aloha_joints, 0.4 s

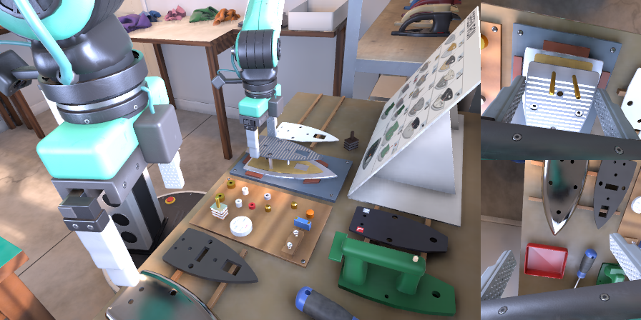R joints 20 102 -47 109 92 -61 12, 384 -601 1041, 0 0 -100, 0 100 0, 110. L joints 67 -11 -110 74 -108 69 -108, 436 -191 861, -1 0 -100, 34 94 -1, 80. Torso joints 801. Base. Camera 528 -794 1254, -20 79 -58, 98 17 -11
[1.176, -0.186, -1.922, 1.289, -1.879, 1.213, -1.888, 0.73, 0.343, 1.779, -0.821, 1.906, 1.613, -1.065, 0.206, 1.00, 0.801, 0.000, 0.000, 0.000]

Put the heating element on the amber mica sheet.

[1.170, -0.189, -1.926, 1.279, -1.882, 1.207, -1.892, 0.68, 0.342, 1.779, -0.821, 1.906, 1.613, -1.064, 0.206, 1.00, 0.801, 0.000, 0.000, 0.000]
